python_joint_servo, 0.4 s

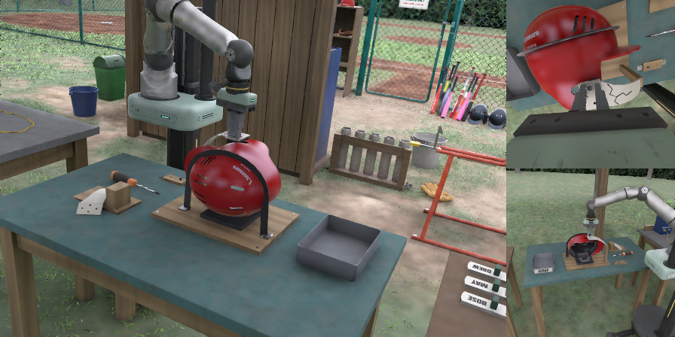R joints -36 54 44 70 -37 70 -92, 371 551 253, 0 1 -100, -15 -99 0, 15. Torso joints 538. Base. Camera 1489 1198 656, -83 -43 -37, -49 87 8
arm.servo_j([-0.623, 0.945, 0.775, 1.214, -0.643, 1.221, -1.599])
arm.gripper.move(0.015)
torso.move(0.538)
base.move(0.000, 0.000, 0.000)

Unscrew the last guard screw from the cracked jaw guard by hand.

arm.servo_j([-0.694, 0.900, 0.623, 1.211, -0.512, 1.184, -0.802])
